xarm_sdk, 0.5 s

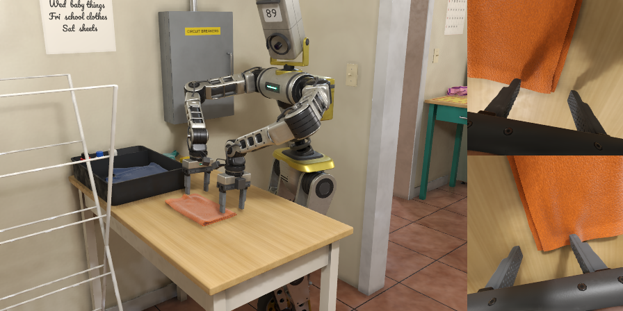R 430 0 32, 9 2 -100, 96 26 9, 73. L 372 214 32, 9 2 -100, -96 -26 -9, 72. Base. Camera 901 1529 631, -36 -89 -28, -92 38 -1
right.set_servo_cartesian([429.6, 0.2, 32.0, 174.9, 0.0, 105.0])
right.set_gripper_position(560)
left.set_servo_cartesian([371.7, 214.5, 31.8, -174.6, -0.2, -75.0])
left.set_gripper_position(560)
base.move(0.0, 0.0, 0.0)

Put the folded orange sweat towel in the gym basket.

right.set_servo_cartesian([431.5, 14.3, 66.5, 175.6, -0.5, 93.2])
right.set_gripper_position(491)
left.set_servo_cartesian([375.5, 228.5, 69.5, -180.0, -3.7, -74.8])
left.set_gripper_position(312)
